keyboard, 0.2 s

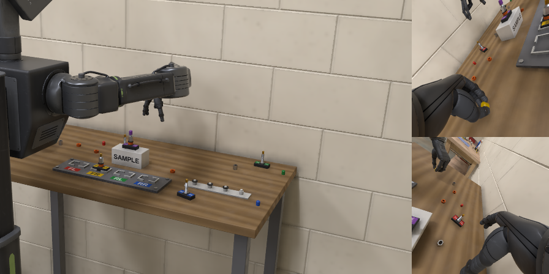R -163 554 1892, 0 100 0, -68 0 73, 81, tips 13 -11 103, 20 89 104, 5 89 105, -8 33 55, -18 33 50. L -555 662 1845, 1 100 0, -78 1 -62, 7, tips 13 -27 104, 20 -46 105, 6 -47 105, -8 -33 52, -18 -33 47. Base. Camera 1567, 2 31 95, 100 -5 0

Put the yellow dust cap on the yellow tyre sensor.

L> d14 r41 s9 x7 thumb 0 -1 -1 ring 0 -1 -1 little 0 -1 0
